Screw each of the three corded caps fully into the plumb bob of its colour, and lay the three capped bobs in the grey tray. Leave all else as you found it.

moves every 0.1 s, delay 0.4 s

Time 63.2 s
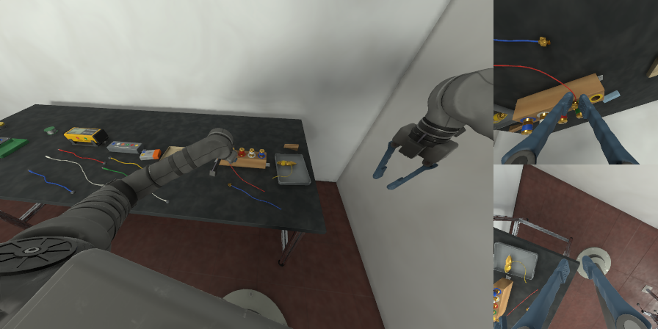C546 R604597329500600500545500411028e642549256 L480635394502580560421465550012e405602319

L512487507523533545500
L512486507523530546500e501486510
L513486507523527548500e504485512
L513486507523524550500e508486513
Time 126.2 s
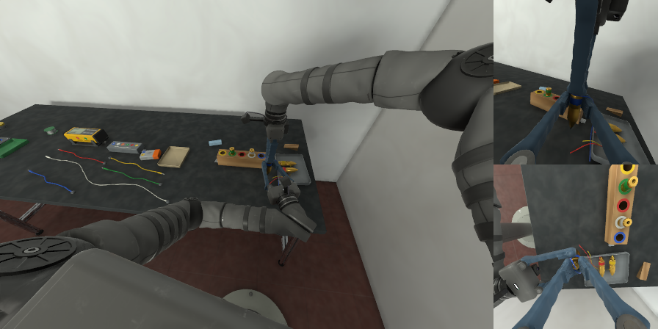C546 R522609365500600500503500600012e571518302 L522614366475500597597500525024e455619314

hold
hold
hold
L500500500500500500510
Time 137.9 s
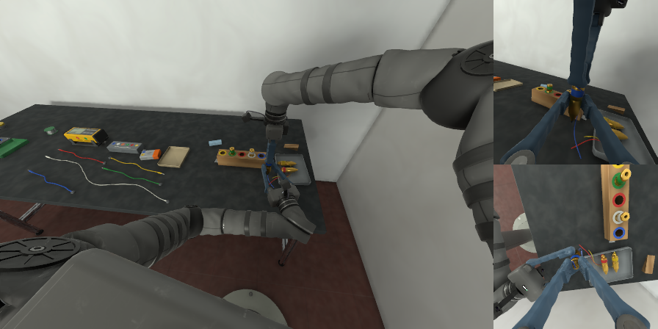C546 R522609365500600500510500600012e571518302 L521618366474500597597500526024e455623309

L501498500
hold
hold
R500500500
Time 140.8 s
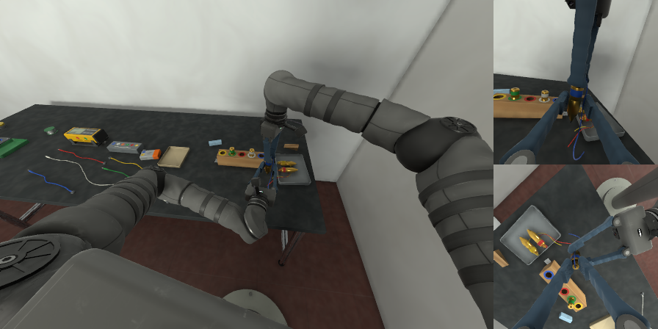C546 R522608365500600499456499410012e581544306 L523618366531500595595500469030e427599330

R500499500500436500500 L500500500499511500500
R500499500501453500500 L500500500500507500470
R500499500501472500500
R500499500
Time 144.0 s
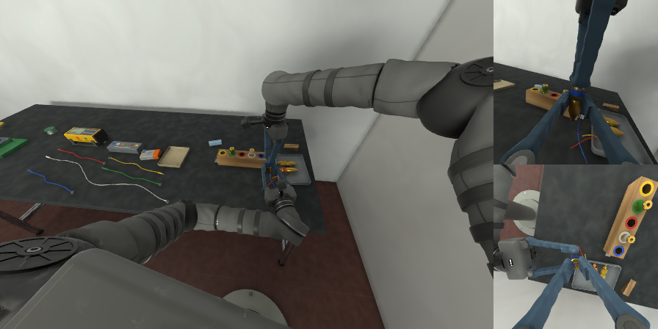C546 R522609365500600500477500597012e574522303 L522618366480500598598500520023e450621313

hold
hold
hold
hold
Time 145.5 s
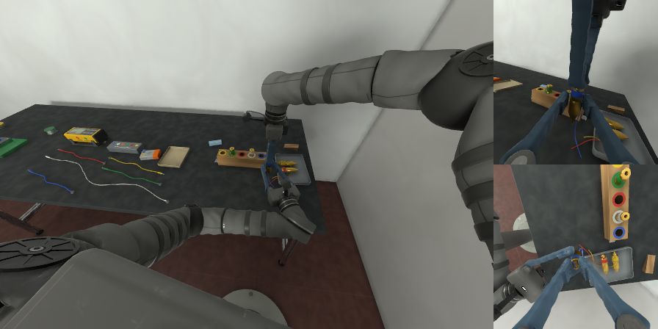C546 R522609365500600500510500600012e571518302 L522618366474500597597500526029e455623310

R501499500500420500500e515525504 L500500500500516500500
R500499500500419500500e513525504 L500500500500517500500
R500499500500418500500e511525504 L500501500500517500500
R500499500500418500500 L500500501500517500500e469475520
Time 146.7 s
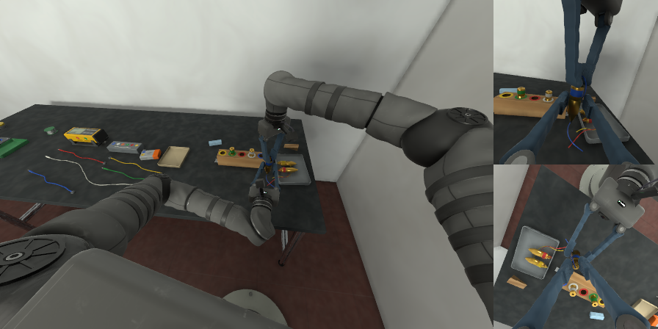C546 R522608365500600500424500435012e581540306 L522618366523499597597500477029e430605327

R500500500501418500500 L500500500500517501500
R500499500500425500500 L500500500500515500500
R500499500500439499500 L500500500
R500499500500458499500 L501500500499506500471
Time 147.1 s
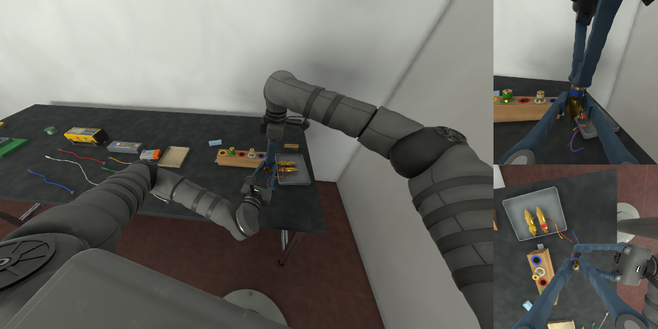C546 R522608365500600500503500400012e581549306 L523618366540500591591500460029e422594332

R500499500500476500500
R500499500
R500499500500496500500
hold
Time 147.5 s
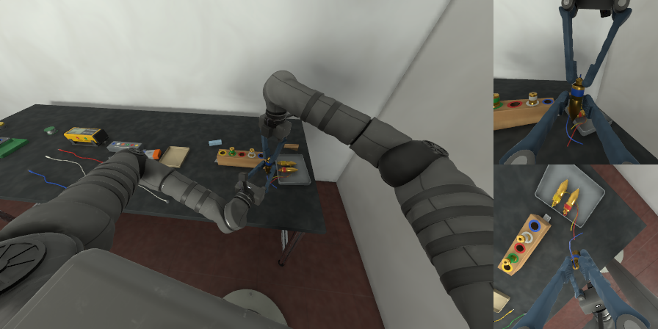C546 R522608365500600500572500431012e580556307 L523618366553500585585500447029e415585334

hold
R500500500500510500500 L499500500500498500500
R500500500500532500500 L499500500500493500500e510511499
R500500500500554500500 L499500500500489500500
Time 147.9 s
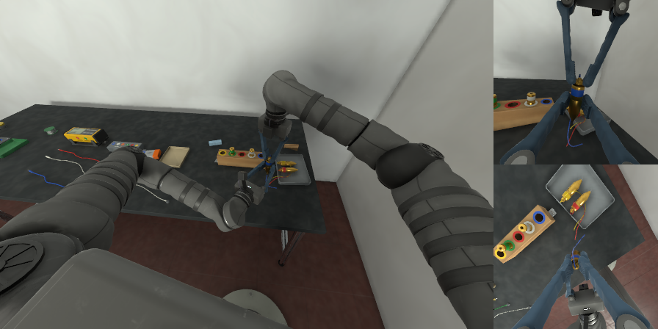C546 R522608365500600500581500442012e580558307 L523618366555501584584500445024e415583335

R501500500500568500500 L500500500501486500500
R501499500501574500500 L500499500501485500500
R500499500501576500500 L499499500501485500500
R500499500500577500500 L499499500500485500500
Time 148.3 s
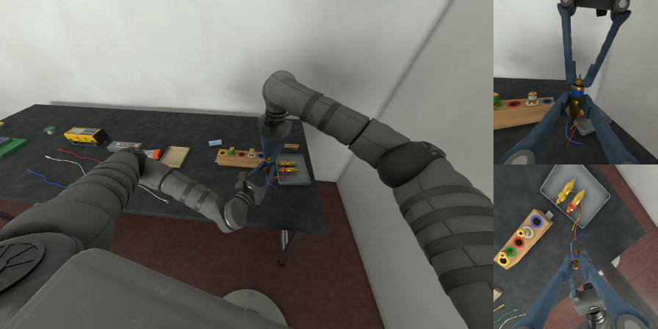C546 R522609365500600500570500429012e580557307 L523618366552501586586500448024e415584334

R500500500500577501500 L499500499500485500500
R500500500500577501500 L499500500500485500500
R500500500501576500500 L499500499500485500500
R500499500500576500500 L499499499500485500500
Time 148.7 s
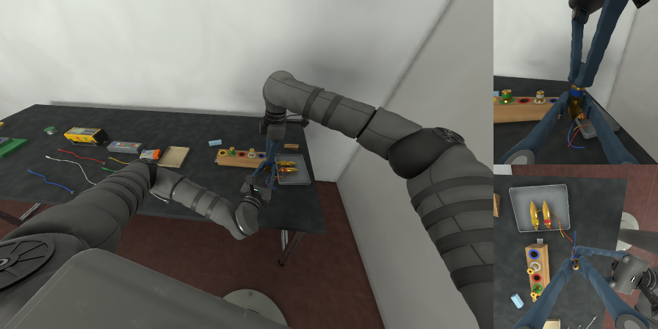C546 R522608365501600500498500400012e581549306 L522618366537500593593500463024e422593332

R500500500500576500500 L499499499500485500500
R500500501500577500500 L500499499501485500500
R500500501501577500500 L500499500501485500500
R500500501501577500500 L500499499501484500500
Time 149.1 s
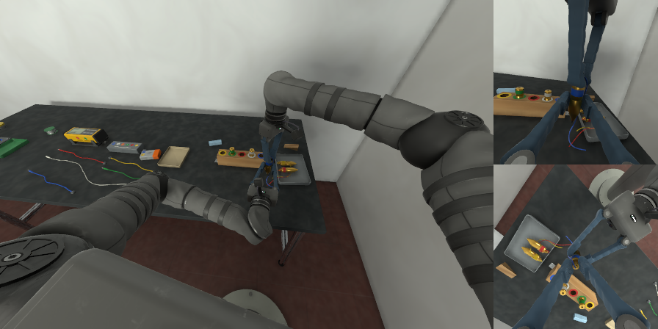C546 R522609365500600500424500435012e581541306 L522618366521501598598500479024e429603328

R500500500501577501500 L499499499500484500500
R500500500501577501500 L499499499500485499500
R500500500501576501500 L500499499500485499500
R500500501500576500500 L500499499501485500500e530515482
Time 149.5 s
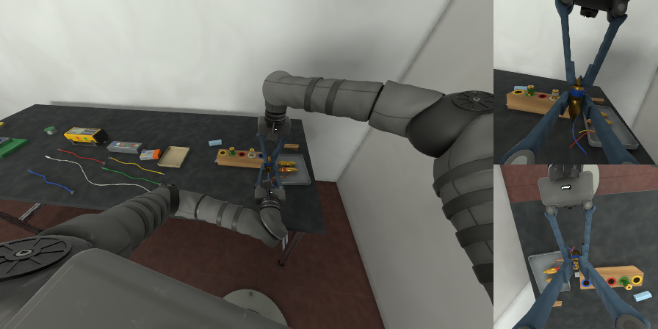C546 R522609365501600500401501513012e579533305 L522618366505500600600501495024e437612322

R500500501500577500500 L500499499501485500500
R500500501500567500500 L499499499500487500500
R500500501501545500500 L500499499500491500500
R500500500
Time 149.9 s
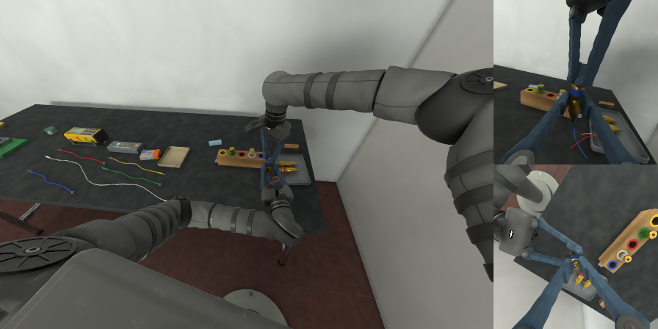C546 R522609365500600500443500582012e576526304 L522618366488500599599500512024e446619315

hold
hold
L500500499
hold
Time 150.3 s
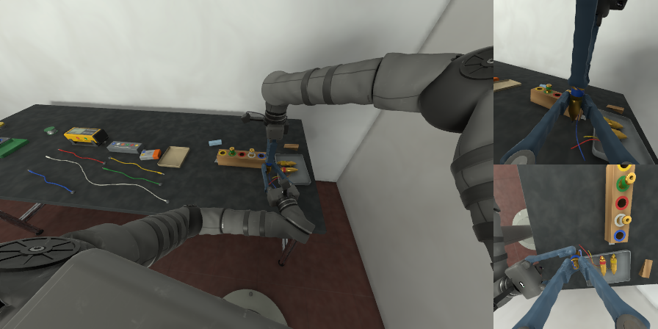C546 R522609365500600500506500600013e572519303 L522618366475500597597500525024e454623310

R500500500500500500516
hold
hold
hold
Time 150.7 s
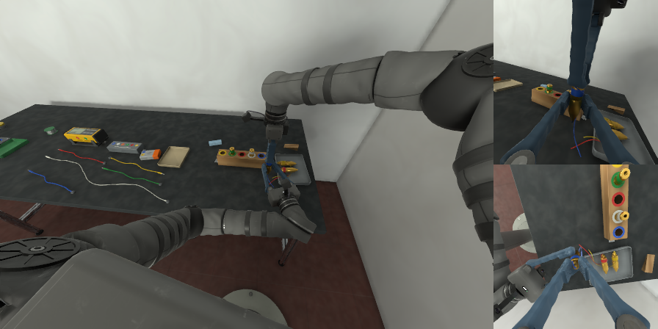C546 R522609365500600500510500599012e571519302 L522618366474500597597500526024e455623309

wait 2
R500493500 L500499500
R502478499e500486494
R511469495500500500540e509479489
R530472487500500500540e527475484
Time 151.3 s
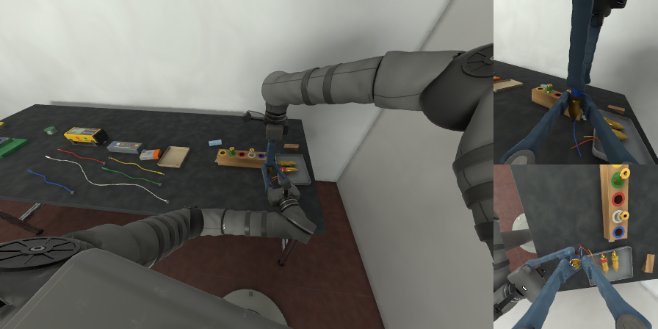C546 R522609365500600500510500599028e571519302 L522618366474500597597500526024e455624309

R548482479500500500540e545477479 L503501501498502497500
R560491474500500500540e555480475 L508505503494506492500
R564495471499500500540e558484472 L515509507489512484500
R565497470499500500522e557488470 L522514510483519476500
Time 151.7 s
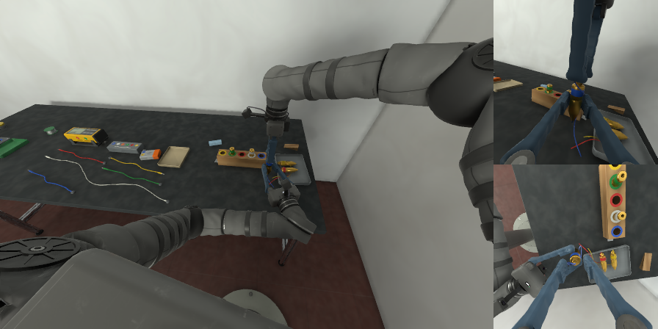C546 R523604365500600500510500599044e572515301 L522618366474500597597500526024e455624309

R566497470e556491467 L527517511477522470500
R567498470e554494465 L529518510471520468500
R567498471 L528516508465514469500
R566498471 L525513505459507473500
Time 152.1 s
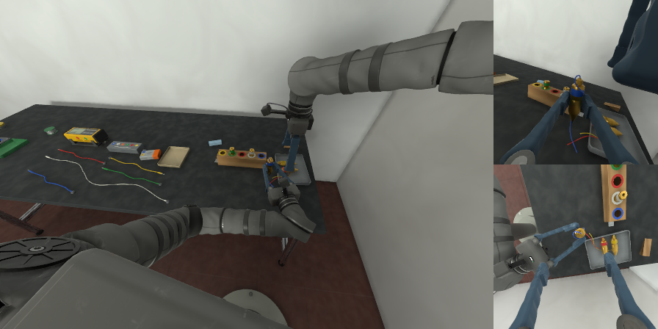C546 R539599358500600501510499599123e587508294 L524619367480507598598494521024e454623310

R566498471 L522510503456499478500e517497502
R566498470 L518508501454492484500
R567498470 L516507500454486489500
R566498470e544512455 L515507500454481492500
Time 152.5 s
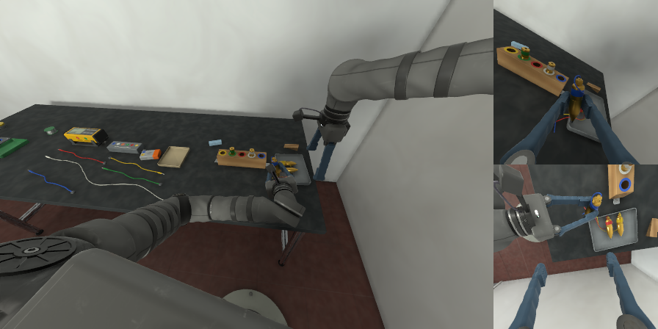C546 R560598348500600501510499599124e605506283 L532625371507537593594466506024e446617317

R562498472e542519457 L516507500457476493500
R555499476 L518508501462470494500
R544499481 L521510501468464495500e564469498
R531499486 L523511503476458496500e544462511
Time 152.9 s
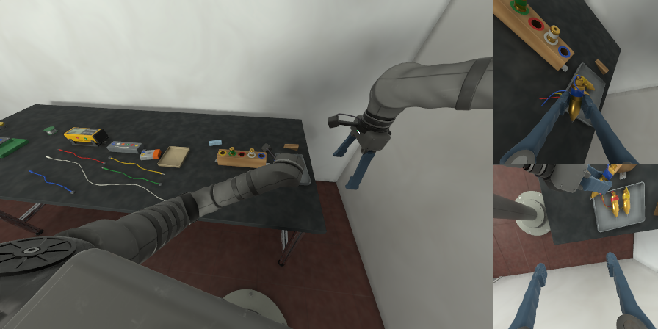C546 R581598339500600501510499599124e620507269 L538629372514575565584456531024e455617317

R519499491 L524514506482454497500e530457519
L526517510486452498500e527454519
L528521512488457498500
L528523513489468498500
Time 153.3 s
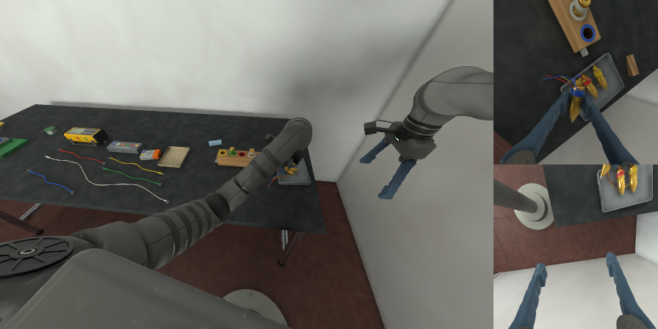C546 R599597331500600501510499599124e632512256 L543631373507595529565473571024e478611314

R501500500 L524521511492480497500
L517515509495489497500
L510510507498494498500
hold
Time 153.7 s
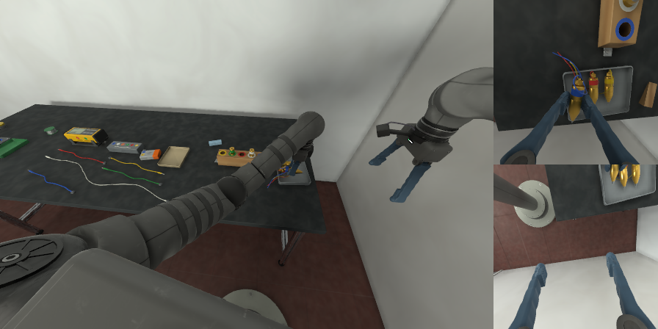C546 R604597329500600500510500599124e635513253 L552637375499599511522490597024e489597320

hold
hold
hold
hold
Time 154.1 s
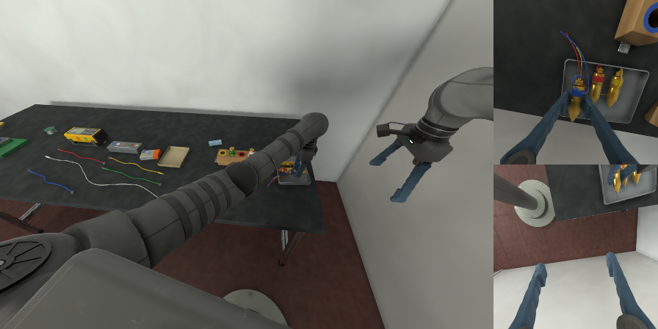C546 R604597329500600500510500599124e635513253 L558643378500600502504498600024e496585322

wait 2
L500503500
L500508500
L500514500
L500518500
L500519500
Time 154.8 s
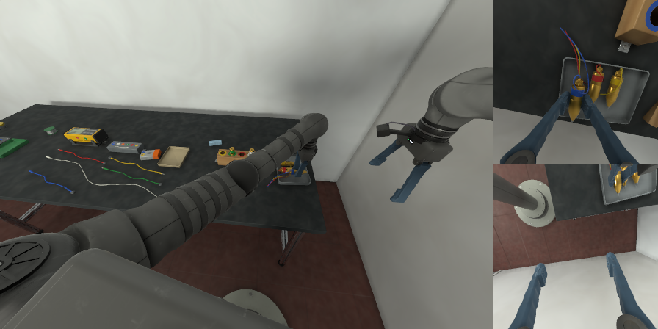C546 R604597329500600500510500599124e635513253 L558644378500600502502498600024e496584322

L500517500
L500512500
L500507500500500500510
L500504500500500500508
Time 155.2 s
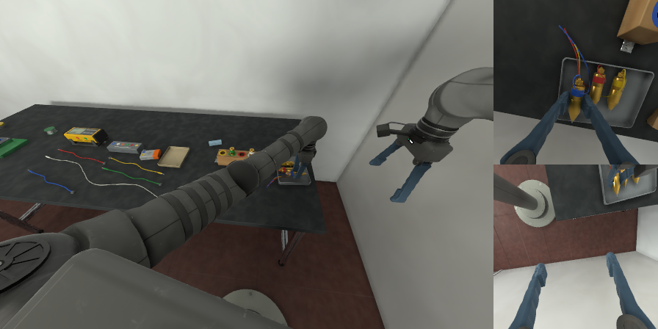C546 R604597329500600500510500599124e635513253 L558647378500600502502498600024e496585321

hold
hold
hold
hold
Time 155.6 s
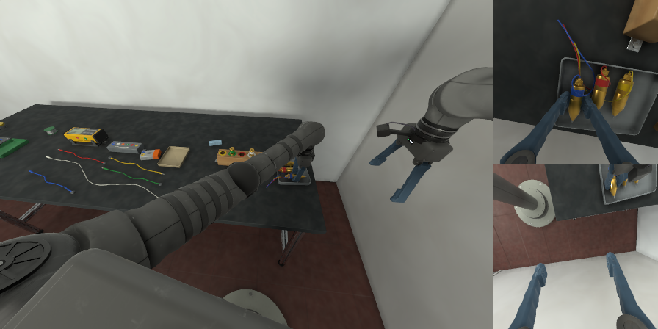C546 R604597329500600500510500599124e635513253 L558652378500600502503498600024e496585321

hold
hold
hold
hold
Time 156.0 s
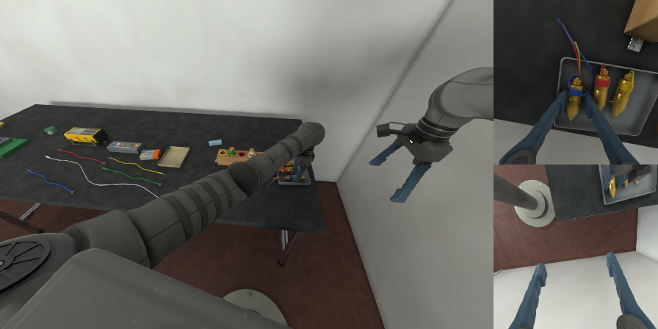C546 R604597329500600500510500599124e635513253 L558652378500600502503498600032e497585321

hold
hold
hold
hold
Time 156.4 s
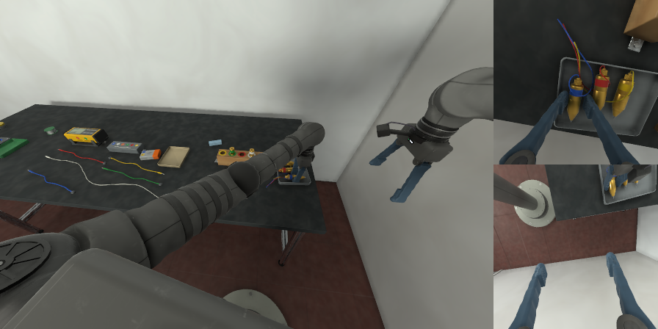C546 R604597329500600500510500599124e635513253 L558652378500600502503498600032e497585321

L499491500
L499479500
L497463499
L493451496500500500540
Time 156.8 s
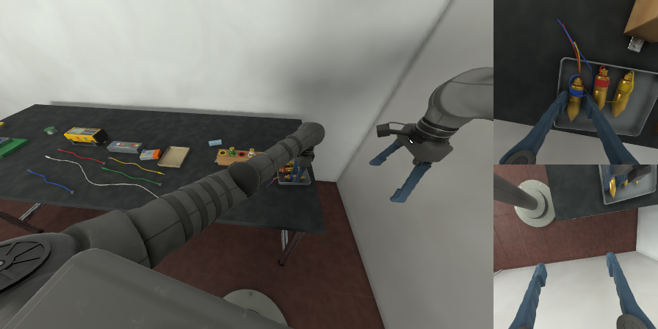C546 R604597329500600500510500599124e635513253 L558653378500600502503498600032e497585321

L483443492500500500540e486511505
L474441489500500500540e477512509
L470446489500500500540e471507515
L472455490500501501540e468498521
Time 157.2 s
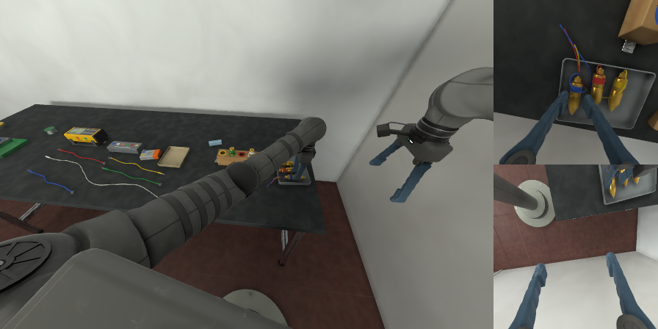C546 R604597329500600500510500599124e635513253 L558645378500600502503498600032e496585321

L479467492500501501540e473491520
L486479494499501501540e479489517
L492489496498500501540
L496495498498500501540
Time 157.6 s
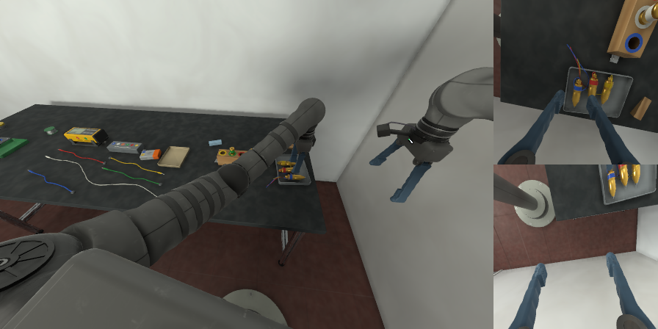C546 R604597329500600500510500599124e635513253 L551627375501600503502497600061e489590324

L498498499499500501540
L499499500499500500523
hold
L500500500
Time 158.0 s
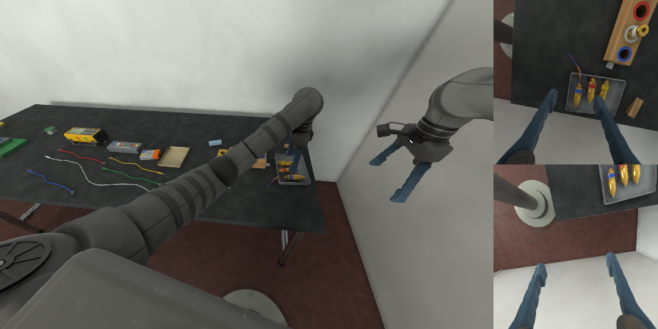C546 R605600328500600500510500600124e635516252 L546624372500600503503497600088e482591327

L500500500500500500500
hold
hold
hold
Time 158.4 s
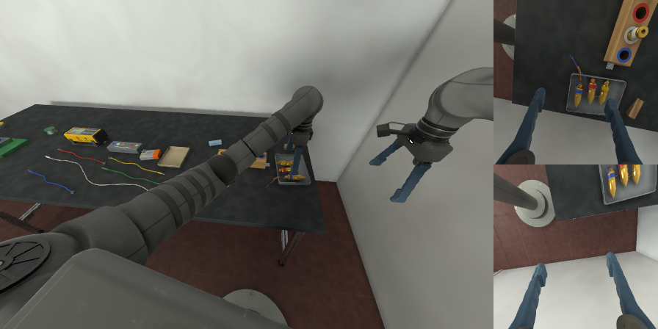C546 R604597329500600500510500599124e635513253 L546620373500600502503498600124e481587330

hold
hold
hold
hold
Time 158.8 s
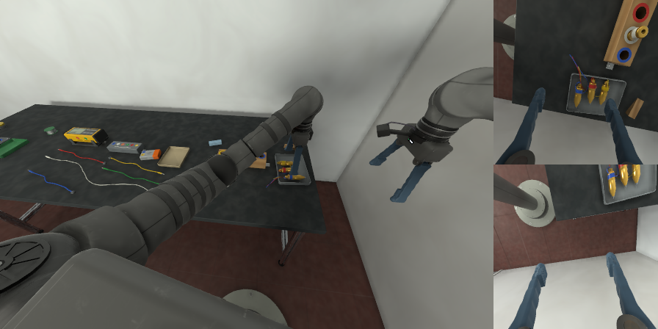C546 R604597329500600500510500599124e635513253 L546620373500600503503497600124e481587330

hold
hold
hold
hold
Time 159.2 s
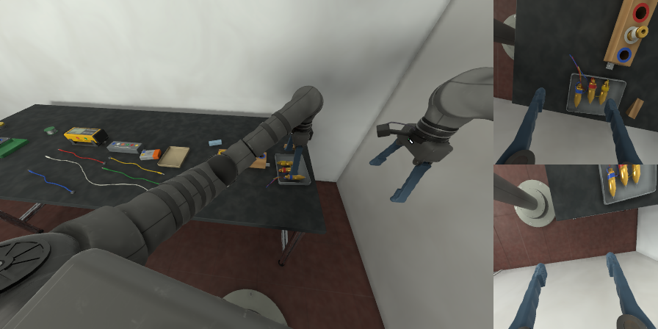C546 R604597329500600500510500599124e635513253 L546620373500600503503497600124e481587330

done
